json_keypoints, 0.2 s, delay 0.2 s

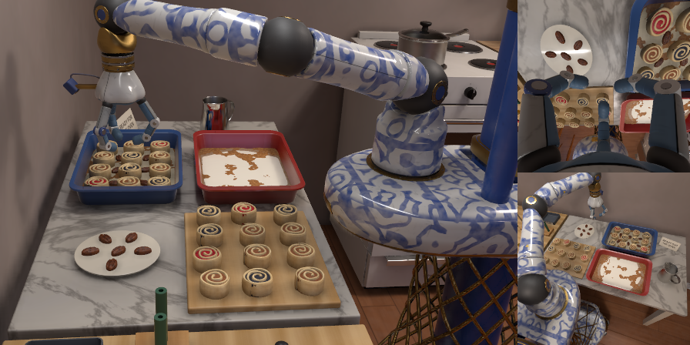R 631 -29 181, -2 3 -100, -56 -83 -1, 39, tips 0 -32 136, 22 12 132, -22 13 132. Base. Camera 539 1087 631, -14 -90 -41, -99 13 5
{"arm": {"points": [632.9, -32.1, 300.5, 647.4, -4.4, 180.9, 614.2, -53.0, 180.1], "thumb": [0.0, -32.3, 135.8], "index": [21.7, 12.3, 132.0], "middle": [-21.8, 12.6, 132.0]}, "base": [0.0, 0.0, 0.000]}

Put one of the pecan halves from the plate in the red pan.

{"arm": {"points": [651.0, 17.0, 268.6, 654.2, 46.3, 148.8, 644.6, -10.1, 148.4], "thumb": [0.0, -26.2, 131.9], "index": [22.8, 12.8, 132.6], "middle": [-22.5, 13.1, 132.6]}}
